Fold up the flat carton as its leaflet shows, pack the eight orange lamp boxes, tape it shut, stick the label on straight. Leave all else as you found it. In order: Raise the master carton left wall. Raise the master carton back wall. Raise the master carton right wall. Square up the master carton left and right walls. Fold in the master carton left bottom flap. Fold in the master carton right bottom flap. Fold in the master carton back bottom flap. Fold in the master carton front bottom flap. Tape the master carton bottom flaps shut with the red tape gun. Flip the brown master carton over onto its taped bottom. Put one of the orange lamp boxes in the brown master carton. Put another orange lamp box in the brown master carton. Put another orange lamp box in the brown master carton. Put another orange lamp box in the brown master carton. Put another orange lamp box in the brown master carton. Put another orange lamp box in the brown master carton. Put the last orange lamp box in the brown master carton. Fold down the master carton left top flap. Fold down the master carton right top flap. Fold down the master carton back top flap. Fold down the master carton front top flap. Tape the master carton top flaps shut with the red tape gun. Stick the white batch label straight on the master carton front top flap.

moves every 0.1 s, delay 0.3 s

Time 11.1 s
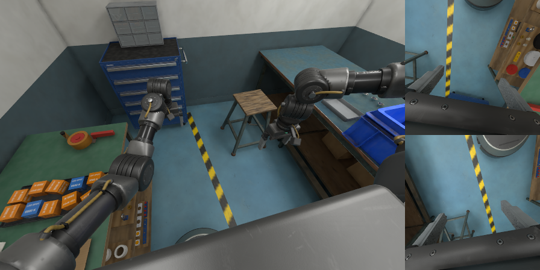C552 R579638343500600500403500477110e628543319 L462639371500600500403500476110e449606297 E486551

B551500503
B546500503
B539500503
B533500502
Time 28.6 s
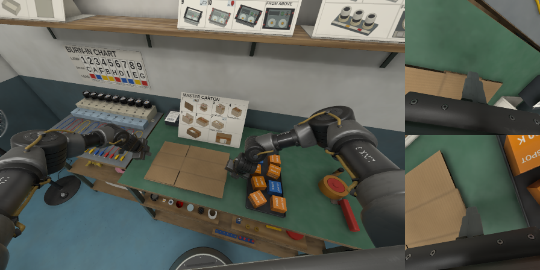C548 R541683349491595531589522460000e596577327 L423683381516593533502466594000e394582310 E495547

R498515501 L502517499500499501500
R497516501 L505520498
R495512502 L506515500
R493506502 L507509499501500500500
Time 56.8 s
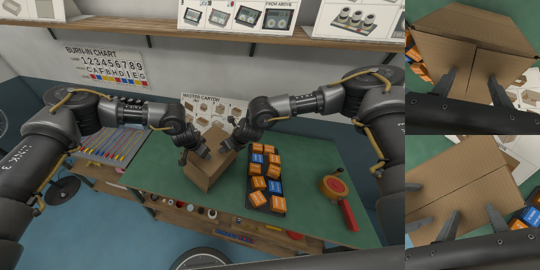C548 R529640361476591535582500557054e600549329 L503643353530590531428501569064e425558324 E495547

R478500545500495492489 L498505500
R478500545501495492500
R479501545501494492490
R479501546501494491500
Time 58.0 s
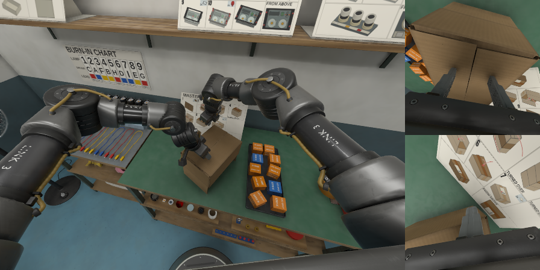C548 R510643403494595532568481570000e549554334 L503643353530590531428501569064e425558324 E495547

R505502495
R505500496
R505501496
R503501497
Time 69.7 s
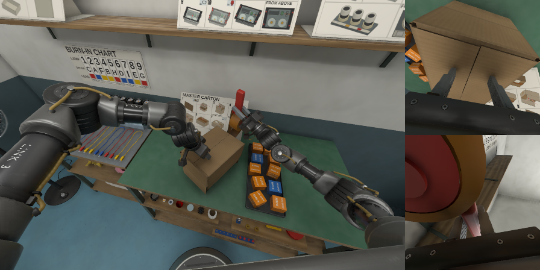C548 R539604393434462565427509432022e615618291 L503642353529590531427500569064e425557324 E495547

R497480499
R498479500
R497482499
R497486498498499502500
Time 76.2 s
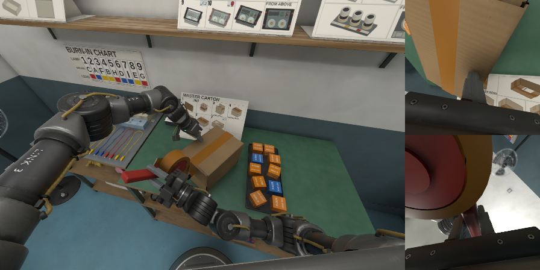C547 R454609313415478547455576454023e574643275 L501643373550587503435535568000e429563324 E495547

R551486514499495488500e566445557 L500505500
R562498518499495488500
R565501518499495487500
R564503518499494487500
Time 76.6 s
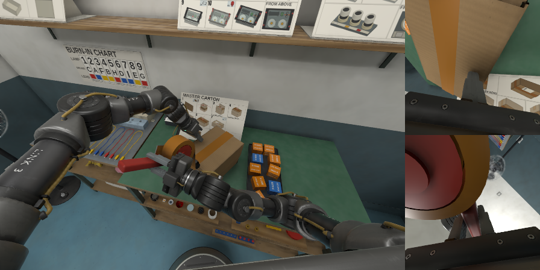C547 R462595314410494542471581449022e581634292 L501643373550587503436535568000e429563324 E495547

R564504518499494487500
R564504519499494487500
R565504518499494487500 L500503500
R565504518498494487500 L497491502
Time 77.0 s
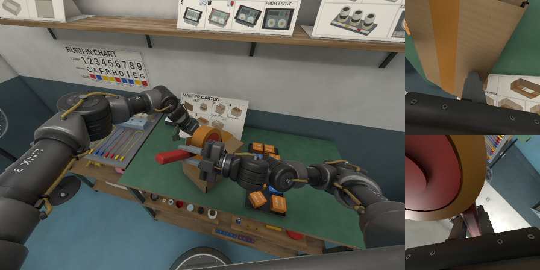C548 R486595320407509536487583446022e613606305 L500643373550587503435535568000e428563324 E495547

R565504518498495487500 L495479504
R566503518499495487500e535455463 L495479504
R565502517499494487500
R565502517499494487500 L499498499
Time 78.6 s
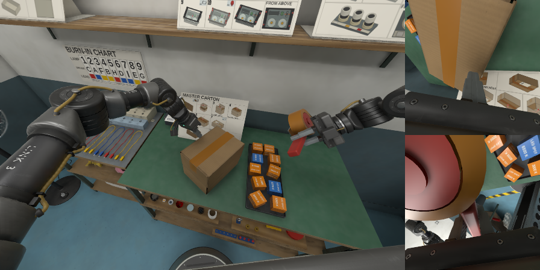C548 R589611339427568502556561444022e654558275 L499636374549587503435535568000e427559324 E495547

R547546478497494488500
R547546478497494489500
R548546478498493489500e498505506
R547546479498493489500e497506508
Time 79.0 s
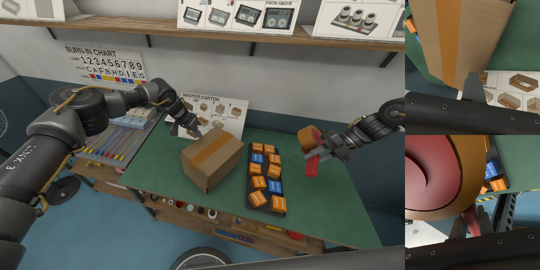C548 R606627332437577493568551448022e654559275 L499636374549587503435535568000e427559324 E495547

R547546479498493488500e496509510
R547546478498493488500e495514510
R548545478498493489500e493515512
R549546477497493489500e491519514
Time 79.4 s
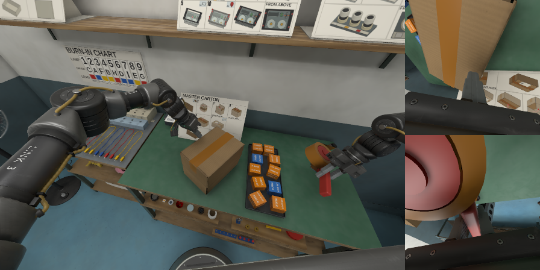C548 R627649322451586483581536454022e652563278 L499637374549587503435534568000e427559324 E495547

R548545479497493489500e489523516
R548545479497493488500e486528516
R546541480498493488500e483532515
R537532483498492489500e484530513
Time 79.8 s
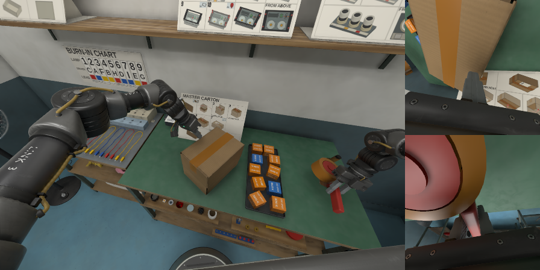C548 R645668313466590474589522461022e648570284 L499638374549587503435535568000e428560324 E495547

R527522488498493490500e489521509
R515511494499495493500e497510504
Re502501499
Re503497499
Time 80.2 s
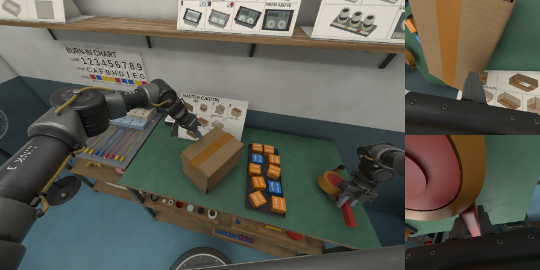C548 R661683306481592467594508468022e640582291 L499637374549587503435535568000e427559324 E495547

Re504497498
Re503498498
Re502498500
Re502498500
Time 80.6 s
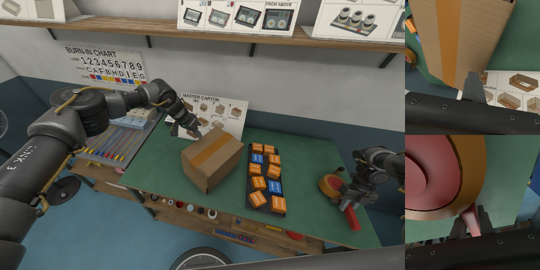C548 R666687304490592463597500474022e639585293 L499637374549587503435535568000e428559324 E495547

R500499501e503499500
R500500501e503500500
R500505501e500505501
R500510500e496510503
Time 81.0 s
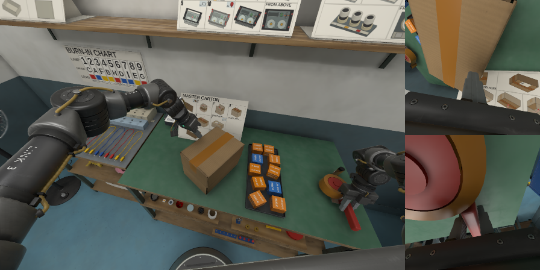C548 R666687303490592463597500474022e638585293 L499637374549587503435535568000e428559324 E495547

R500510500e495511503
R500507501502500500508e497508502
R499504499e497506504
R499505499499500500518e498502503
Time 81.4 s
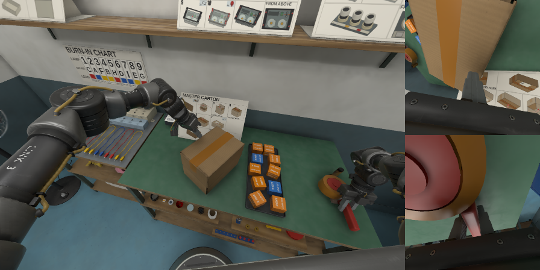C548 R666689304490592463596500474022e637587294 L499637374549587503435535568000e427559324 E495547

hold
hold
hold
R500500500500500500520
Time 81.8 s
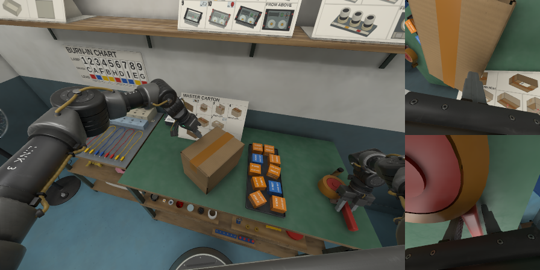C548 R667691304490593464596500474036e636589294 L499637374549587503435535568000e428559324 E495547

hold
hold
hold
R500498501
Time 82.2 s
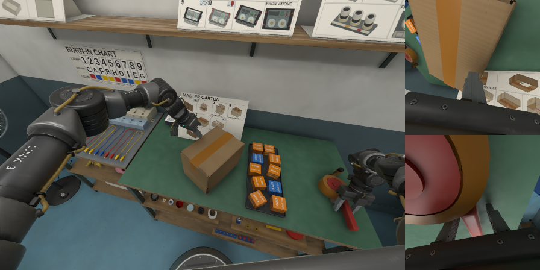C548 R667691304490593464596500474060e636589295 L499636374549587503435535568000e428559324 E495547

R501489504
R503478508
R503472510
R503472510
R501482506
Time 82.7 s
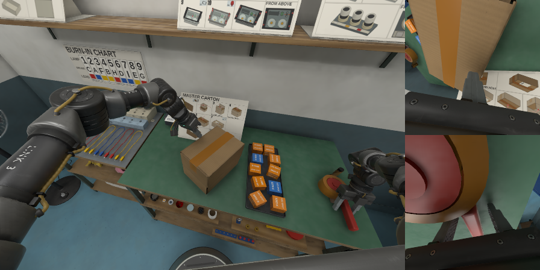C548 R667691304490593464596500474060e636587295 L499636374549587503435535568000e428559324 E495547

hold
hold
hold
hold
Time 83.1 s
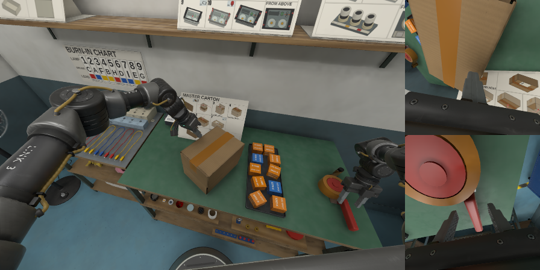C548 R668680308490593464596500474060e638580296 L499636374549587503435535568000e428559324 E495547

hold
hold
R500499499
hold
hold
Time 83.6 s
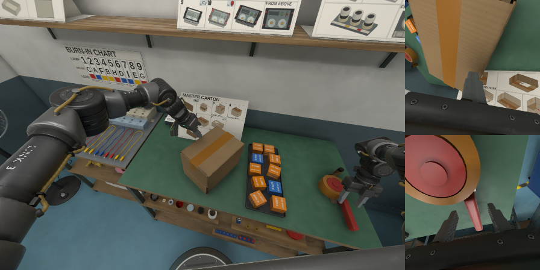C548 R668680308490593464596500474060e638581296 L499636374549587503435535568000e428559324 E495547

hold
R493496505 L499500495509511504500e497489501
R484491512500500500505 L497500488518522508510
R471484521 L496500478522528510500
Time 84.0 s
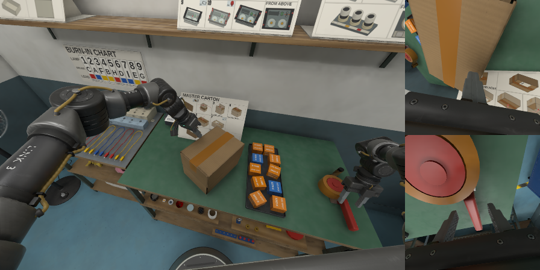C548 R668679308490593464596500474060e638580296 L499636374549587503435535568000e428559324 E495547

R461479528500500500511 L495501469522529511524
R455477534 L494500465521529512500
R452480536502499502506e493482516 L493500464519529513516e495476497
R449486539508494511500 L492500464518530515500
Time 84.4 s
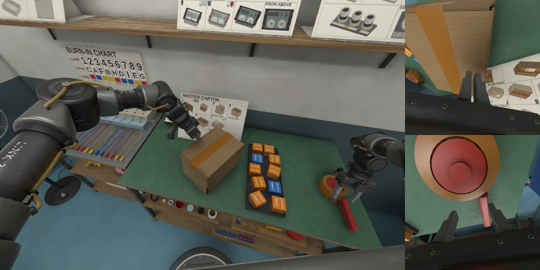C548 R660676314490593464596500474068e638577296 L498637368541590510456510589013e424554324 E495547

R448492539514489520506 L492500464517529515513
R446496541519486524500 L492500463516530516500
R446498541521485524506 L490500463515530517513
R445498542523485523500 L488500464514530519500e523476498
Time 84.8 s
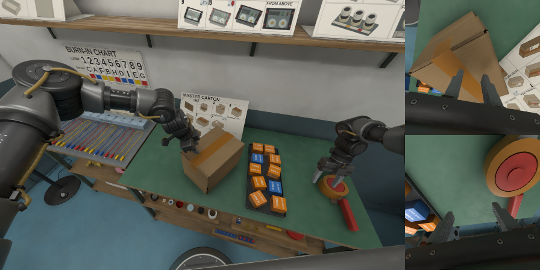C548 R643668327487593467597506477077e637569301 L496637355532593520492482598036e422545322 E495547

R445498543525486521506 L487501465513529519513e529478498
R445498543527487520500 L487504465512529520500e536483498
R446497543529488518506 L487509466511529520513e539492499
R447496543530488517500 L487516470510529521500e543504500
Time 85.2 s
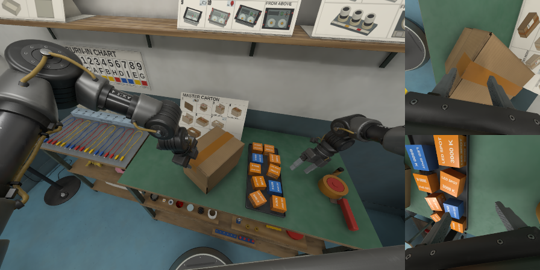C548 R618667346458590490590542507095e638569300 L491637339519593531544464583069e427536322 E495547

R447496543531489515506 L487523476508528522513e538524503
R447497543532491514500 L489530483506522518500e523543506
R448499542531493512503 L491535490504515512508e514546505
R449504541521496507500 L493538496502507506500e506544504
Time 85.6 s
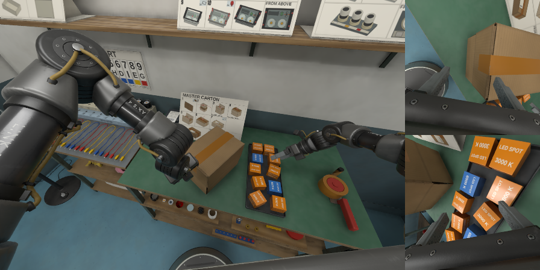C548 R599666362440579511576553537101e638575298 L486640328509592539577469555089e441532322 E495547

R451509539509499503500 L494538499e494544504
R451513538 L494538499e485547502
R454515535 L494536500e485543499
R463513527 L495528500e491529498
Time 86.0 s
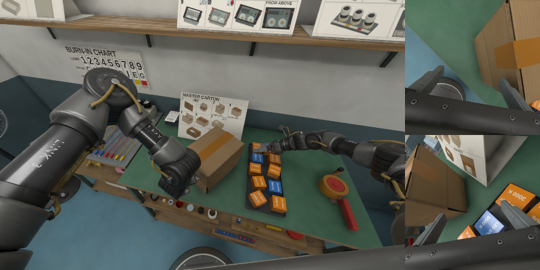C548 R575666380426560531563544564110e631586301 L482655323501590544593483533110e448549323 E495547

R477509518 L497518500e495517498
R490505508 L500508498
L501502499
hold
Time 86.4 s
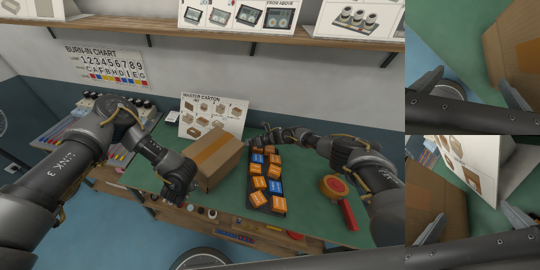C548 R560670392426559531562544564110e613593313 L481668322501590543593483534110e444565323 E495547

hold
hold
hold
hold
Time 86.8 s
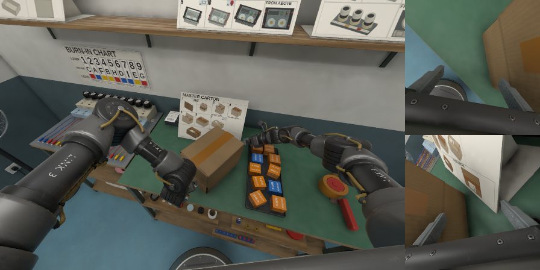C548 R557671394426559532563544564110e609594315 L480670323501590544593483534110e442568323 E495547

L501499499
hold
R500500500
L500500500
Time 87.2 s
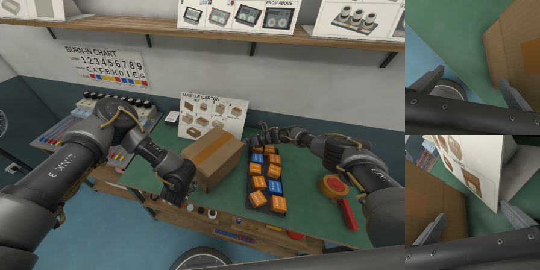C548 R557672394426559532563544564110e609594315 L480670322501590544593483534110e443568323 E495547

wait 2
R497499494 L505500504500501500500
R495498488 L508500508e497506498
R494499488 L508500508e494508499
R495498493 L505499505e495507499
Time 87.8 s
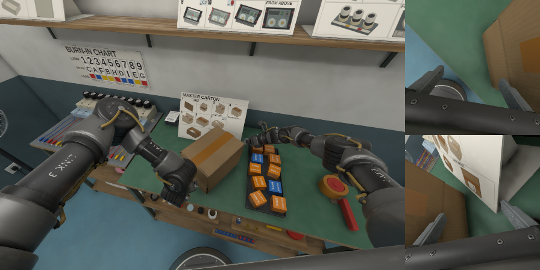C548 R557672394426559532563544564110e609594315 L480669322501590544593483533110e443567323 E495547

R494493499 L500493505e495498500
R493485504 L495486507
R490477508500500500500 L492477510
R488473509 L491473510
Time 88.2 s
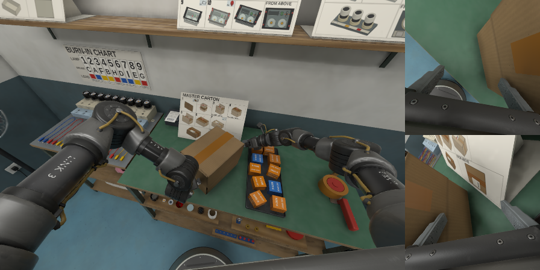C548 R555671390426560532563544564109e613594313 L483670325501590543593483533110e441570323 E495547

R487469510 L490470511
R488470509 L490471511
R489474508 L492474511
R492479505 L494479508
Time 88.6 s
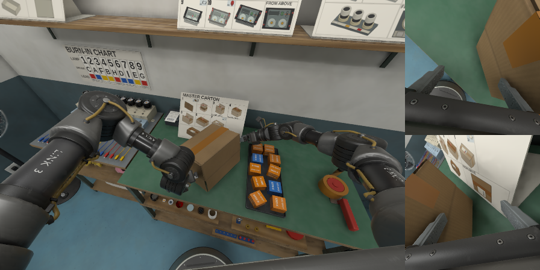C548 R552664393427560532564544564109e614589314 L480662328501590543593483533109e437563324 E495547

R498488496497501497500 L497488502497502496500
R506495485493503494500 L501496496492503492500
R511499475489505491500 L502501491488505489500
R514499470487506489500 L504502488485506486500
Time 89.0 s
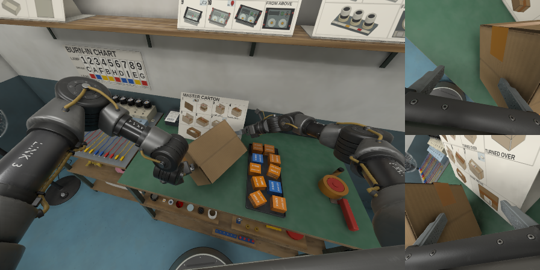C548 R549653397427560532564544563109e614584316 L477651332502590543593483532109e431554324 E495547

R517500466485506488500 L505502486483507484500
R519500463484506487500 L505501485481507484500e453512485
R518500463483506488500 L506501485481507485500e462512486
R517500465484506489500 L506500486482507486500e472512488
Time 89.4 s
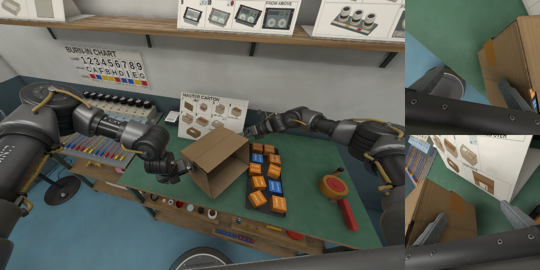C548 R554653387438574528574543551109e620578314 L477652328518595525592475530110e414556322 E495547

R513500470486506491500 L505500488485506488500e481511491
R510500476488505493500 L504500491488504490500
R506499486493502496500 L503499495492502494500
L502499498497501497500
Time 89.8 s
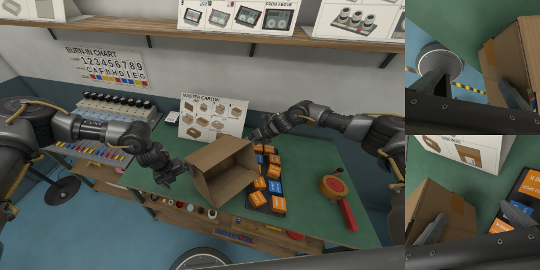C548 R561653373453587515585539535109e624572313 L479653322537593498589465528110e399561317 E495547

R500500498 L502499500
hold
hold
hold
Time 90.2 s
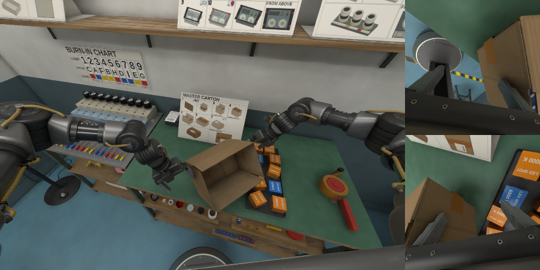C548 R564653369458590510588537529109e625570313 L480653320543589488588462529110e396564315 E495547

R501502495 L503503496
R504506491 L506506491
R506508488 L509508488
R506508488 L508507489
R503507492 L505507493
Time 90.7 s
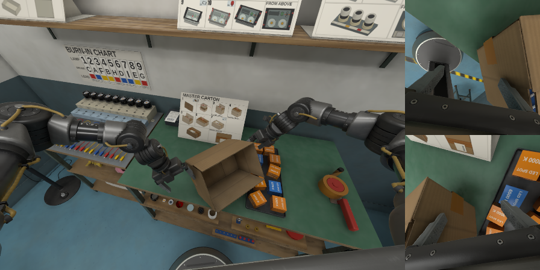C548 R564653368458590509588537529109e625570312 L480653319543589488588461529110e396564315 E495547

R500507497 L502507498
R498506499 L501506500
R497506501 L500505502
R493504508502500502500 L496504509501500501500
